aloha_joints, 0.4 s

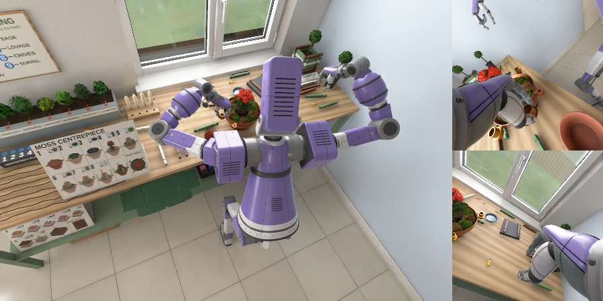R joints 41 100 24 112 102 -83 18, 423 -371 1156, 1 0 -100, 99 14 1, 22, tips 15 21 124, 15 73 125, 6 43 74, -10 40 66. L joints 98 59 -56 117 107 -78 -35, 423 141 973, 1 0 -100, -1 100 0, 18, tips 15 -30 125, 24 -62 126, 6 -64 126, -10 -43 56. Torso joints 374. Base. Camera -399 343 1947, 51 -16 -84, -16 -98 9
[1.709, 1.031, -0.974, 2.035, 1.866, -1.353, -0.613, 0.19, 0.015, -0.030, 0.125, 0.024, -0.062, 0.126, 0.006, -0.064, 0.126, -0.010, -0.043, 0.056, 0.721, 1.741, 0.426, 1.949, 1.775, -1.443, 0.319, 0.23, 0.015, 0.021, 0.124, 0.015, 0.073, 0.125, 0.006, 0.043, 0.074, -0.010, 0.040, 0.066, 0.374, 0.000, 0.000, 0.000]

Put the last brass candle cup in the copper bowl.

[1.733, 0.866, -0.996, 2.005, 1.925, -1.470, -0.763, 0.03, 0.016, -0.040, 0.122, 0.023, -0.057, 0.124, 0.006, -0.059, 0.124, -0.010, -0.043, 0.056, 0.721, 1.740, 0.426, 1.949, 1.775, -1.443, 0.319, 0.23, 0.015, 0.021, 0.124, 0.015, 0.072, 0.125, 0.006, 0.044, 0.074, -0.010, 0.040, 0.065, 0.374, 0.000, 0.000, 0.000]
